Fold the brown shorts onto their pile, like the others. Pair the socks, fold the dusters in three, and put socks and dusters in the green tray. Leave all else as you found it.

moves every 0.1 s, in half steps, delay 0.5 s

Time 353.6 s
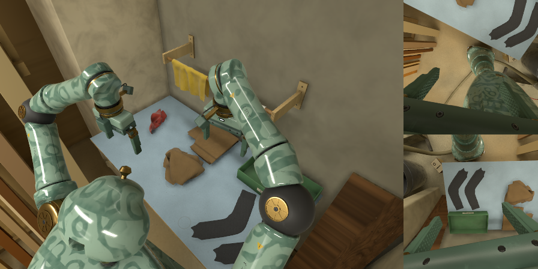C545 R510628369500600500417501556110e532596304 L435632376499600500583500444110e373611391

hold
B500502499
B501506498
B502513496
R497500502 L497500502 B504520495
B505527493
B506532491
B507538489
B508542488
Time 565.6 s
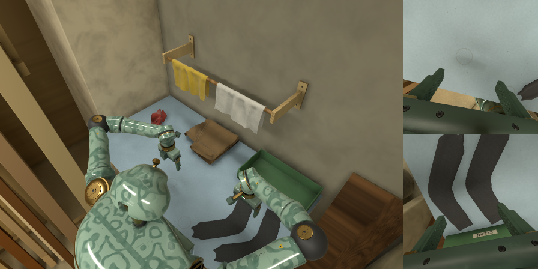C545 R539739380503600504432499573090e564661314 L455744442500600500573500432090e383673445

R532522511503498495495 L544520427500508500495
R530522512 L544520429499508498500
R530524512503498498496 L545522428499508498496
R530524512505498496500 L545522428499508498500
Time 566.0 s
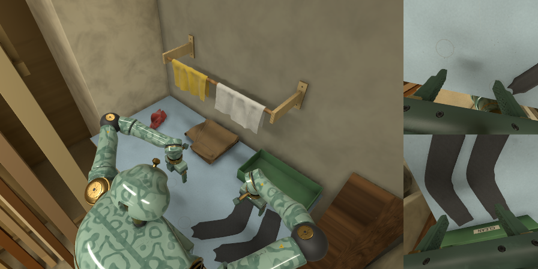C545 R547744384505600506431499572081e565665315 L465748424500600500569500428081e400672447

R529524510505498496495 L545522428500508500495
R529524510 L544520429500506500500
R529524510502498496496 L545520431499506498496
R527526512503498495500 L546522430499508498500
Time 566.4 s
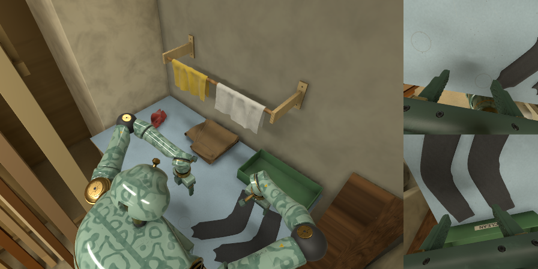C545 R553749386507599507430500572072e565667316 L473752411500600500566500424072e413674447

R526524513505498496496 L548524426499508498496
R527524512503498498500 L553522422499508498500
R530524512502498496496 L556522417500506500496
R530528515 L559522414500506500500
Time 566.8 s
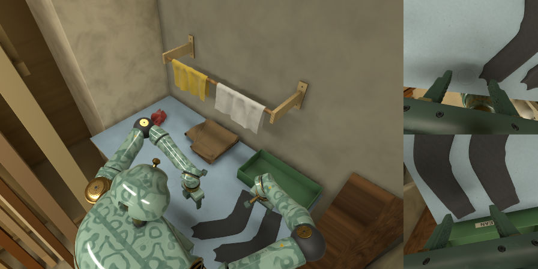C545 R560755389509599510429500570063e566672317 L484757394500600500561501421063e435678441

R530528515503498498496 L559524414499508498496
R526530513503498498500 L558526418499508498500
R523532513503498498496 L552528428500506497496
R519536511 L542532444500506497500
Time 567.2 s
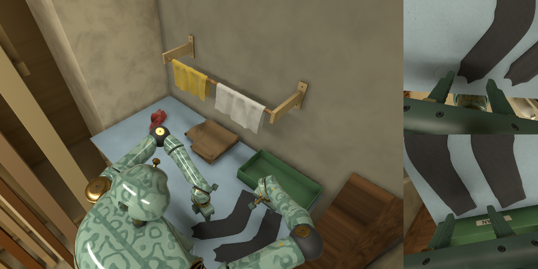C545 R566760392512599512428500569055e567676319 L496763378499600500557501418055e453683431

R513542507502498496500 L532538459499506498500
R507554502 L518550478500506500500
R503562500 L505560491
R500560500 L500558500
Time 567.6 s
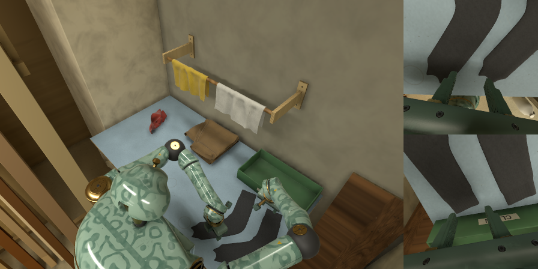C545 R571766395513598514427500569047e567680321 L507767362499600500553500415047e465687419

R500548500 L500548500
R497526500 L498528501
R499508498
hold
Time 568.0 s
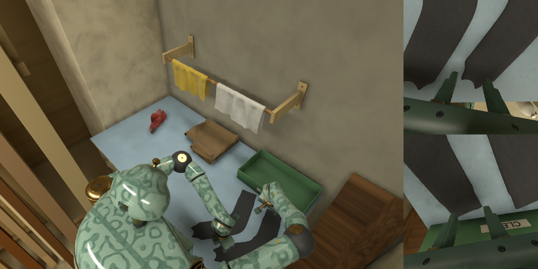C545 R574778396514598515426500568047e566689325 L513779355499600500549501413047e472696408

hold
R500504500 L500504500
R500510500 L500512500
R499512498 L499514498
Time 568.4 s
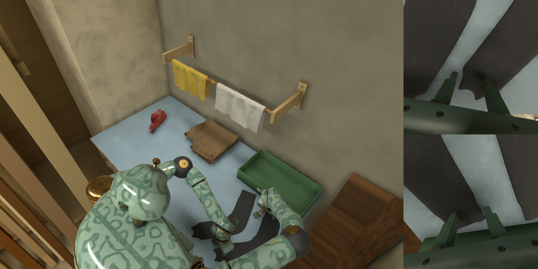C545 R574785396514598515427500568047e565693326 L513786355499600500549500413047e472700407

R499510498 L499512498
R500506500
hold
hold
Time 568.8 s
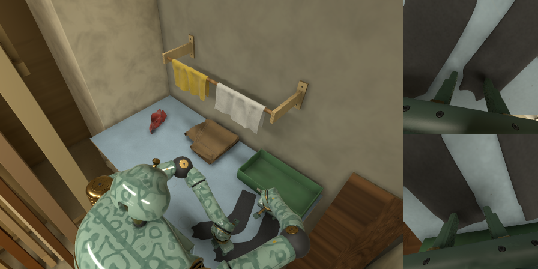C545 R574786396514598515426500568047e565694326 L513787355500600500549500413047e472701407

L500502500
hold
R499502498 L499504498
R499504498
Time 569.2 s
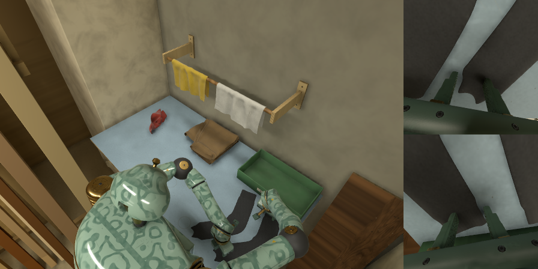C545 R574788396514598515427500568047e565695327 L513788355500600500549500413047e472702406

R500504500
L498504501
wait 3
R500504497500500500494 L500504497500500500494
R502504496501500502488 L502504496500500500488
R503504495501500502500 L502504496
